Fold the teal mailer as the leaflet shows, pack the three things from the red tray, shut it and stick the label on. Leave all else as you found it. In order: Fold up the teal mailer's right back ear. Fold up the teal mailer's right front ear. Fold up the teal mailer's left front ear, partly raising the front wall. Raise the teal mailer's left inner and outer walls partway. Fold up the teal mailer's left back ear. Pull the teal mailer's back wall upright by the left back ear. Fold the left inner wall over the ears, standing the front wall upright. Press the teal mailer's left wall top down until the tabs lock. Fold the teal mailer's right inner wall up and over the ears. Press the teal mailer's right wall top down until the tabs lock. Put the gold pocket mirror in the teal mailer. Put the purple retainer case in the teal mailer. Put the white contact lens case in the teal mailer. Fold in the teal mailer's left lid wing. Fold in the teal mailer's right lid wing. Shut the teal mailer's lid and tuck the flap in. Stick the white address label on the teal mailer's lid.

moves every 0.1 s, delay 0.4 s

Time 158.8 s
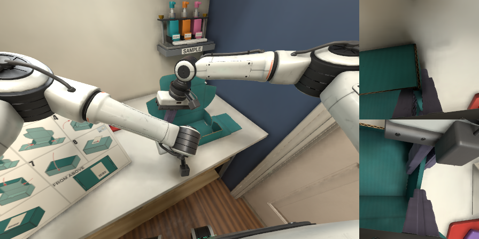C544 R483599340469595500412471461000e572526313 L486614333477579556407500462009e435526296 E491545

hold
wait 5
L499519500
hold
hold
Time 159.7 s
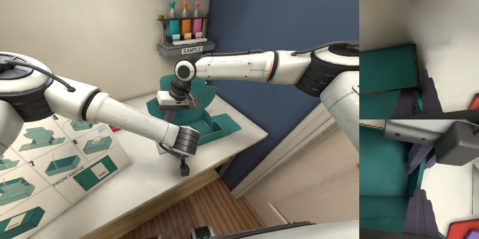C544 R483599340469595500412471461000e572526313 L486614333477579556407501462009e435526296 E491545

L499520500
hold
L499521500
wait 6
R501532501 L499521500
L499522500
hold
hold
hold
L499521500498500500508
hold
hold
R502532501
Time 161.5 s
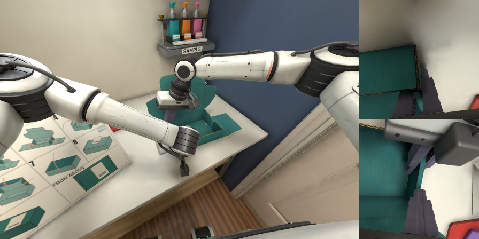C544 R483599340469595500412471461000e572526313 L486614333478580556407501462009e435526296 E491545

hold
hold
hold
hold
